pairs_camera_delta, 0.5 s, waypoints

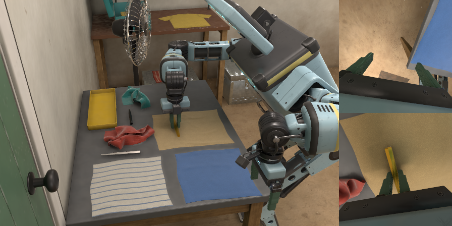R 25 49 1369, 2 85 53, 99 -11 13, 16. L 264 218 924, 2 85 53, -17 -52 84, 110. Base. Camera 1554, -2 -85 -53

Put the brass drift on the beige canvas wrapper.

R: position x=-1 y=+3 z=+5 rotation rx=+0.6 ry=+0.3 rz=-0.3 grip=-4 | L: position x=+0 y=+0 z=+0 | base forward=+0 left=+0 turn_left=+0.0
